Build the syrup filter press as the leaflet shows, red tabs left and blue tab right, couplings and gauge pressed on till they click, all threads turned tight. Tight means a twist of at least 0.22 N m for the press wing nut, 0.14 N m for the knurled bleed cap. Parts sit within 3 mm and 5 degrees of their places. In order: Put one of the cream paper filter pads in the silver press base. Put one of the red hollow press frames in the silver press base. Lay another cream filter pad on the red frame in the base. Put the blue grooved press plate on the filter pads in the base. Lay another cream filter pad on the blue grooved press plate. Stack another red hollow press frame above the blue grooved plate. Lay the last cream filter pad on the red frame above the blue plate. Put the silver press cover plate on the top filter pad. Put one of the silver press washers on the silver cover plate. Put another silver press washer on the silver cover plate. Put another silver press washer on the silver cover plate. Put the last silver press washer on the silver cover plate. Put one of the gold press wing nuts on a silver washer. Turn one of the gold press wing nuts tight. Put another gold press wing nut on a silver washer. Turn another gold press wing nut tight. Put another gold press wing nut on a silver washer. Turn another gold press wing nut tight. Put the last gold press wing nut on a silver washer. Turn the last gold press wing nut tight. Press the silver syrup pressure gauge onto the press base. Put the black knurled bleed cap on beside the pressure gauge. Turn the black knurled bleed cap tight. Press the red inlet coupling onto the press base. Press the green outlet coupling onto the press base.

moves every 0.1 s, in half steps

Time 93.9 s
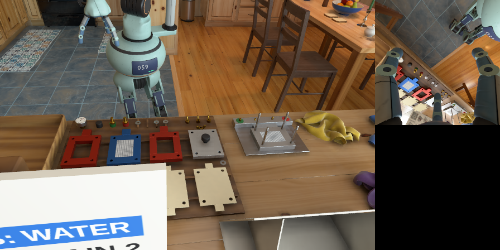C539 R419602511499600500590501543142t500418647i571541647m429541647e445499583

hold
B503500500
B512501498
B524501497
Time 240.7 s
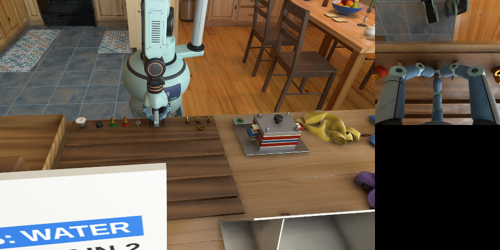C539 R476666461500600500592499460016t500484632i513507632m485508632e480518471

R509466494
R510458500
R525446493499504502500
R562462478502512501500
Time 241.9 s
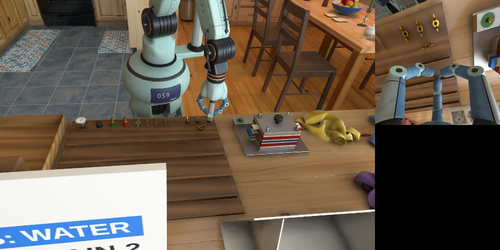C539 R530644443499600500576501435016t500484632i513507632m486508632e500512488

R616470465501518498500
R614470464500518497500t500502499i497499498m504497497
R613468463500518497500
R613468463501516498500
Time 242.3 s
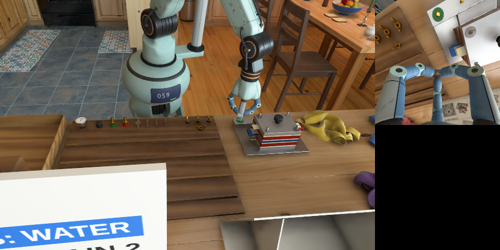C539 R555636435499600500566501425016t500484632i513507632m485508632e510517485

R609474465501516498500
R595480470500514497500
R571494477500512497500
R546520484
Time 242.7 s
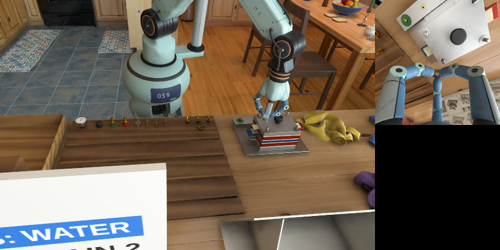C539 R574634429500600500558501419016t500484632i513507632m485508632e520526481

R527540490498504499500
R512544497
R503534500
R499518502
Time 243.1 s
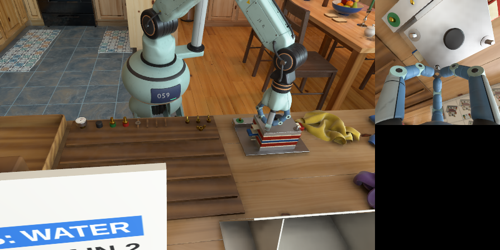C539 R576642428500600500558500418016t500484632i513507632m485508632e524531478

hold
R500500500
Ri498499499
R500502500
R500506500
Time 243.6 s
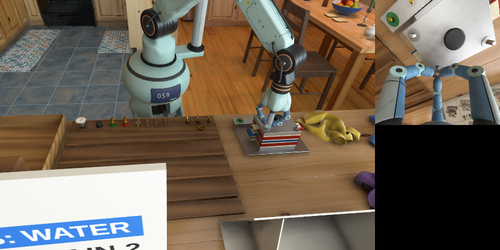C539 R576643428500600500558500418016t500484632i513507632m485508632e524531478

R500512500
R500512500
R500508500
R500504500
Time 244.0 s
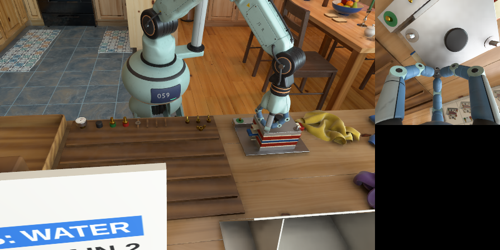C539 R576645428500600500558500418016t500484632i513507632m486508631e524532478

hold
hold
R500512500
R500520500
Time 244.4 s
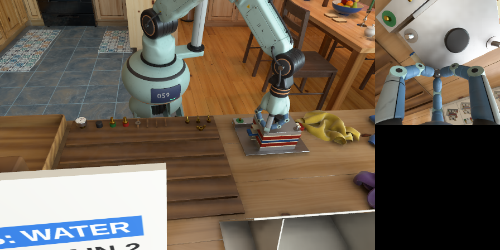C539 R576646428500600500558500418016t500484632i513507632m486508631e525533477

R500516500
R500504500
hold
hold
Ri499500499
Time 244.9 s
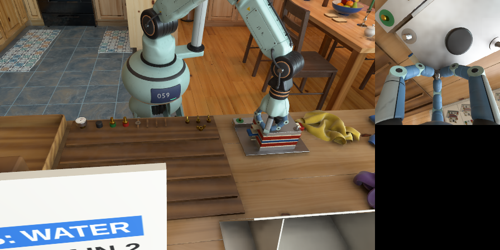C539 R576648428500600500558500418016t500484632i513507632m486508631e525534477

Rt500501500i499500500m501499499
Rt500499500i501501500m499501500
Rt500496500i503502500m497502500
Rt500494500i505503500m495503500
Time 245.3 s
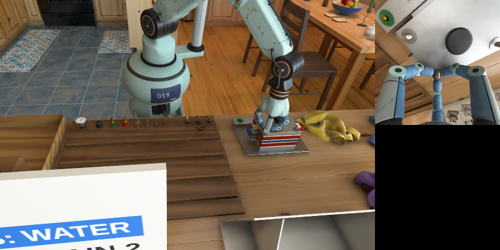C539 R576648428500600500558500418020t500482632i514508632m484509631e525534477

Rt500494500i506503500
Rm497502501
Ri503502501
R500496500
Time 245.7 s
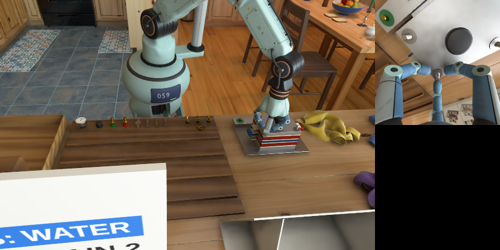C539 R576647428500600500558500418029t500477632i519511632m480511632e525534477

R500476500
R500452500
R493436503
R484434506500498500500
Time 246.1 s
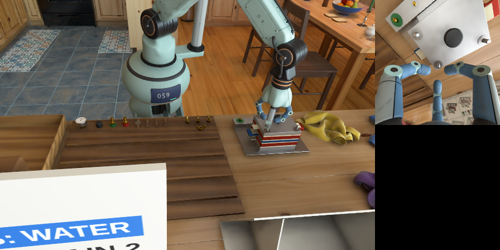C539 R575637428500600500558499418030t500477632i520512633m480511632e523529479

R463458510500494500500
R438488515502492501500
R412508520502488501500
R393516526500486500500
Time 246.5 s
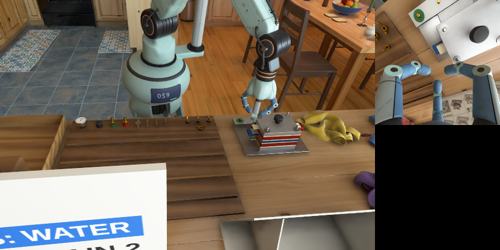C539 R560635432500600500564500423030t500477632i520512633m480511632e514521483

R383518529500486500500
R385518531502486501500
R382520531500484503500
R383520529499484502500
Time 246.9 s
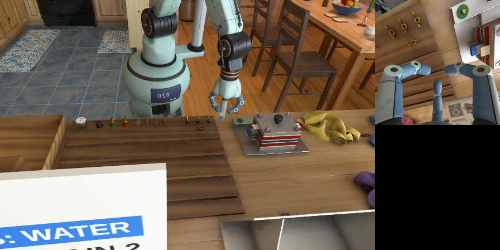C539 R534639439501600500572499431030t500477632i520512633m480511632e502513487

R386520529500484500500
R383520529502484501500
R383520529500486503500
R385520531500486503500
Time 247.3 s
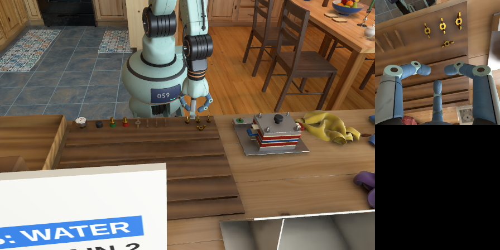C539 R508643445501600500580499440030t500477632i520512633m480511632e492509490

R386520529500484503500
R381520528499484502500
R380520530499486502500
R382520531500486503500
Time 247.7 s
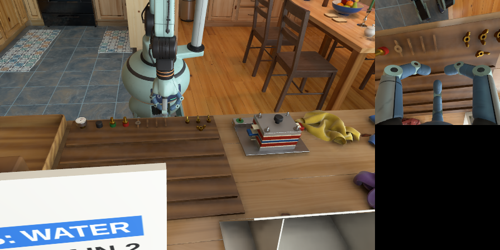C539 R483648452501600500586499449030t500477632i520512633m480511632e483507491

R384520528500484503500
R387522527500484503500
R404534524500488503500
R428546518500492503500
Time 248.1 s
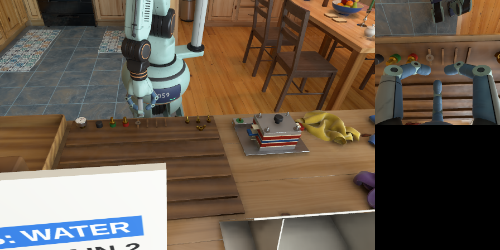C539 R461654458501600500591499459030t500477632i520512633m480511632e473509487

R459548510500494503500
R483540503
R497522500
R500508500
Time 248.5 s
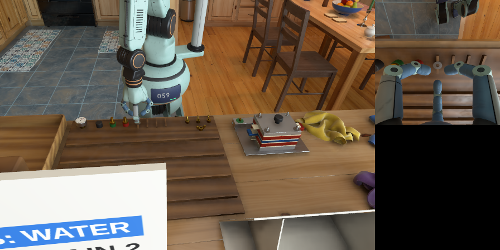C539 R457660458500600500592500460030t500477632i520512633m480511632e469514479

hold
hold
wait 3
R501500498
hold
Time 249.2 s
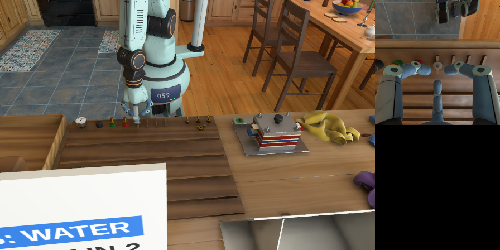C539 R457660458500600500592500460030t500477632i520512633m480511632e469514479

hold
hold
R500520500
R502540501
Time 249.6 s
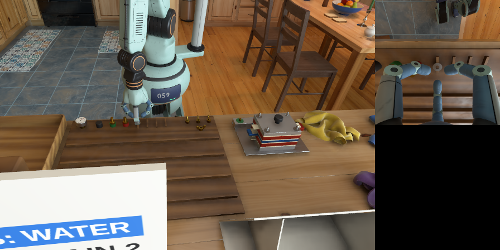C539 R457663458500600500592500460030t500477632i520512633m480511632e468515477

R500540500
R500528500
R500514500
hold
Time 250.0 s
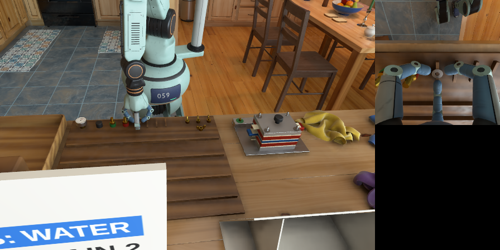C539 R457669458500600500592500460030t500477632i520512633m481511631e467520471

hold
Rm499500502
Rt500506501i496497500m503498502
hold
Rt500505500i495497500m503498501
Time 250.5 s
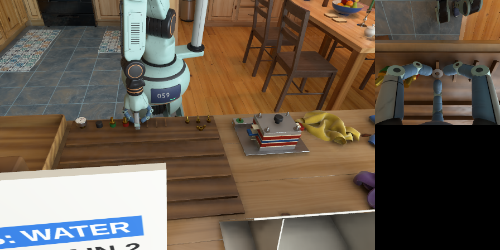C539 R457668458500600500592500460024t500481633i517510633m482510632e467520471

Rt500504500i495497500m503498501
Rt500504500i495498500m503498501
Ri495497500m503498501
Rt500498499i500500499m503498501
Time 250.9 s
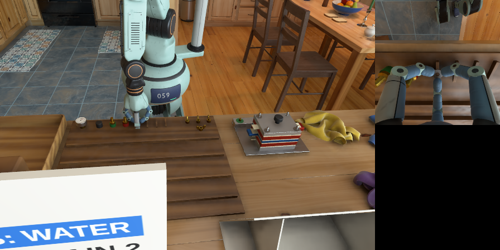C539 R457668458500600500592500460016t500485633i513508634m485508632e467520471

Rt500501499i498498498m501500500
Rt500503497i495497496m503498498
Rt500505498i494497497m503498498
Rt500504498
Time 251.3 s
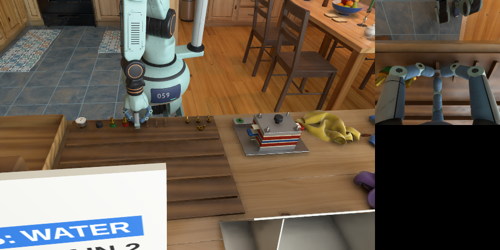C539 R457668458500600500592500460016t500484632i513508632m486508632e467520471

R500492500
R500480500
R503456500i497497498
R504434501t500502499m503499498
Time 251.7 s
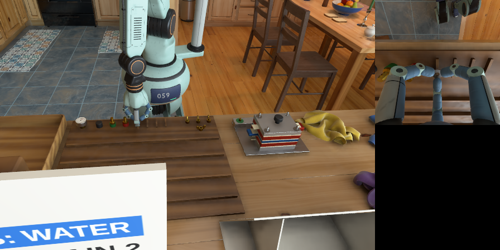C539 R457664458500600500592500460015t500485632i512508633m485508632e468516476

R524430500
R553438498t500503499m504498498
R584454496t500503498i496497497
R607472495
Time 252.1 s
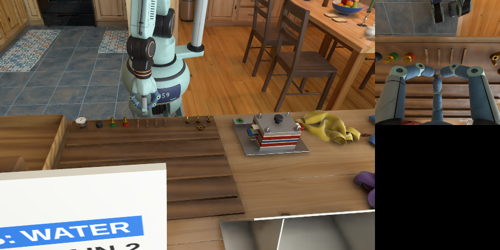C539 R468650458499600500592501461015t500484633i512508633m486508632e477507490

R620480495t500504498
R621482493m504498497
R621480493
R622480494
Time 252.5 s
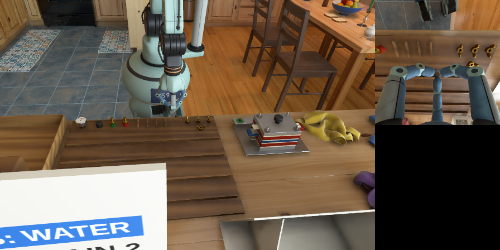C539 R494646457498600500592501460015t500485633i512508633m486508632e486505495

R622482494
R622482494501498496500
R621480493
R622480494
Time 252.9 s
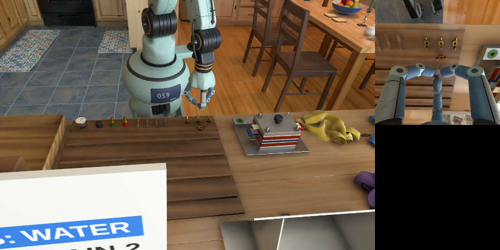C539 R520641455499600499592501461015t500485633i512508633m486508632e495506496

R621482496
R622482494
R624482495
R624482495
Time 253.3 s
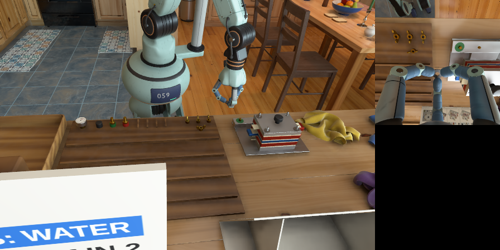C539 R547637454499600499592500461015t500485633i512508633m486508632e505510495

R622482494501498498500
R621484493
R622488494
R620492495
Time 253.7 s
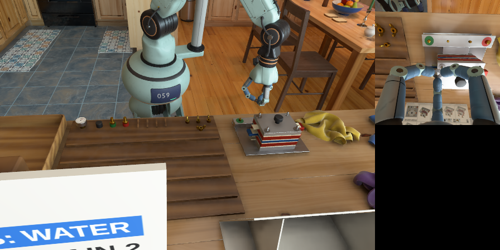C539 R573633453499600500592501462015t500485633i512508633m486508632e518517493

R620496495
R614504496
R592522495
R564540497
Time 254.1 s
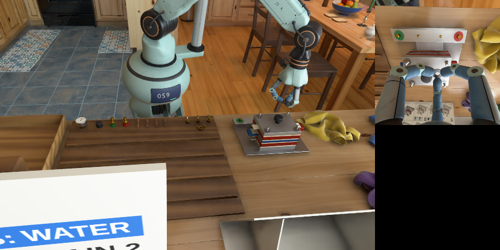C539 R597634451499600500592501462015t500485633i512508633m486508632e532529490

R536544498
R513540499
R500524500t500503498i497497498
Ri498498499m503498498
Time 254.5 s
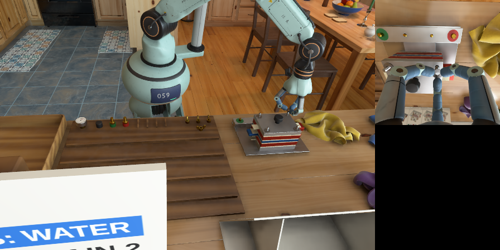C539 R602642451500600500592500462015t500485633i512508633m486508632e537535488

hold
hold
R500506497
R500510497
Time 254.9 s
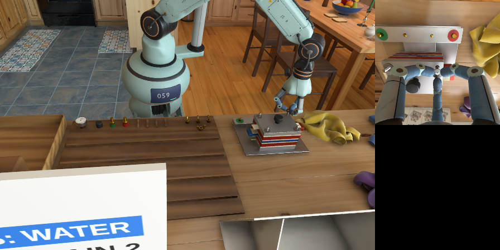C539 R601643451500600500592500462015t500485633i512508633m486508632e537535488

R500512500
R500510500
R500506500
hold
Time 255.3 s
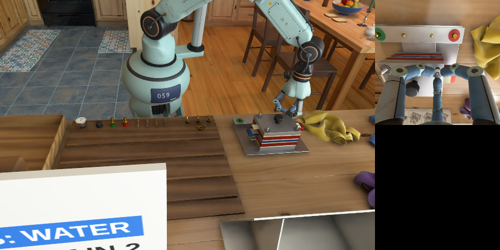C539 R602645451500600500592500462015t500485633i513508633m486508632e537536488

hold
R500512500
R500520500
R500516500
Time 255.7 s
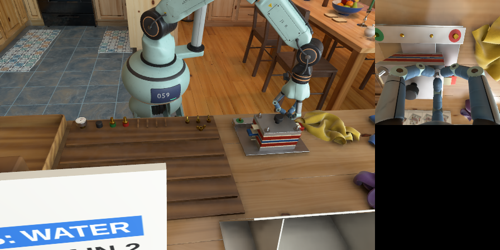C539 R601647451500600500592500462015t500485633i513508633m486508632e538537487

hold
hold
Rt500502499i498499499
Rt500501500i499500500m501500500
Rt500499500i501501500m499501500
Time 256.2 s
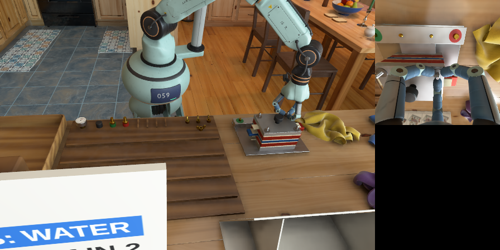C539 R601648451500600500592500462015t500485633i512508633m486508632e538537487

Rt500496500i503502500m497502500
Rt500494500i505503500m495503500
Rt500493500i507503500
Rt500496500
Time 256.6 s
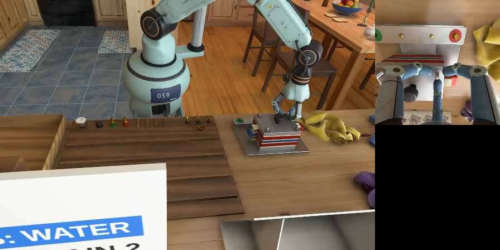C539 R601648451500600500592500462025t500479633i517511633m482511632e538537487

hold
hold
hold
R500498500
R500482500
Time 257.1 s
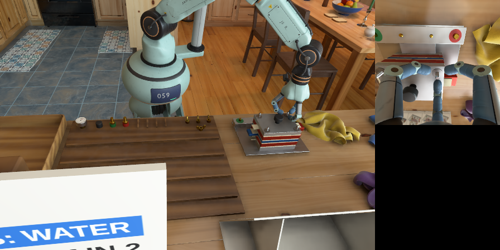C539 R601647451500600500592500462030t500477633i520512633m481511632e538537487

R500464500
R500450500
R500444500
R500454500
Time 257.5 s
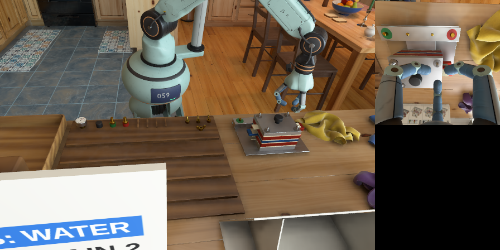C539 R602636451500600499592500462030t500477633i520512633m481511632e535533489

R500468500
R500484500
hold
hold
Rt500499500m499500501
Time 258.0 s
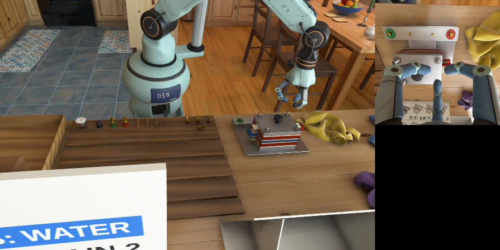C539 R602633451500600500592500462030t500477633i520512633m481511632e534531490

Rt500488506i509505506m490506507
Rt500460511i534520512m465520513
Rt500436504i560535504m440535504
Rt500432490i564537489m436537489
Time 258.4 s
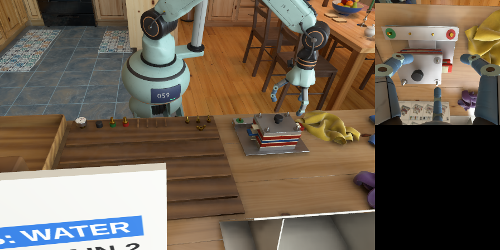C539 R601633451500600500592500462131t500426643i563537645m437537645e534531490

Rt500455485i544525483
Rt500476487i521512486m478512486
hold
Rt500496497
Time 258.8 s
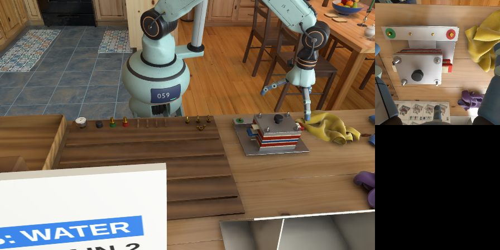C539 R601633451500600500592500462142t500391628i593554630m405555629e534531490

R497500500t500506504i494496504m505497503
R477500505500504500500t500512509i489493508m512494508
R454500509500510500500t500511509i489494508m511494508
R437498512500514500500t500511509i490494508m511494508
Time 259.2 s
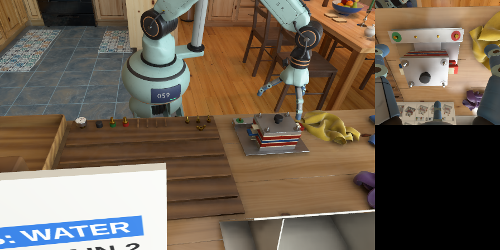C539 R595633452500600499590500457142t500402636i583548638m415549636e531528491

R430498516502514501500t500510508i489494508m511494509
R427498516502516501500t500511507i490494507m511494508
R427498516500516500500t500511507i490494506m511494507
R427498516500516500500t500510504i491495503m512493504
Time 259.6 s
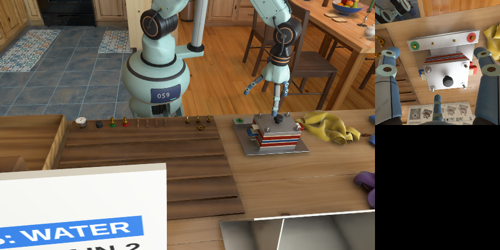C539 R579633456501600500585499447142t500416646i572541646m427542645e521519493

R425500515502516501500t500508502i491495502m510494502
R425502515502516501500t500507500i489494500m511493500
R427502516500516503500t500505500i490494500m510494500
R427504516499516502500t500505500i490494500m510494500
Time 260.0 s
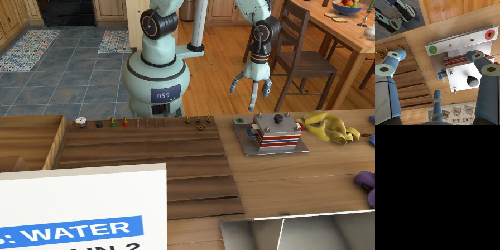C539 R563633459500600500578500437124t500425647i559534647m442534647e512512496

R430508516500516500500t500510500i490494500m510494500
R428514515502516501500t500510500i490494500m510494500
R429520513502516501500t500509500i490494500m510494500
R436530513499514502500t500508500i490494500m510494500
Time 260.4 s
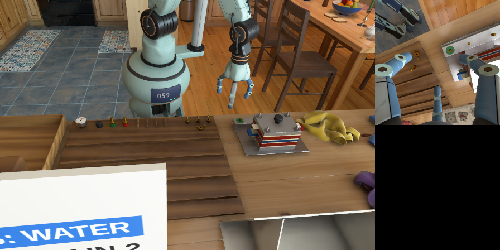C539 R547637463501600500569500428098t500436647i547527647m453527647e504508499

R442542512499512502500t500509500i490494500m510494500
R447550512502512501500t500509500i490494500m510494500
R449554510502512501500t500510500i490494500m510494500
R451556509499510502500t500510500i489494500m510494500
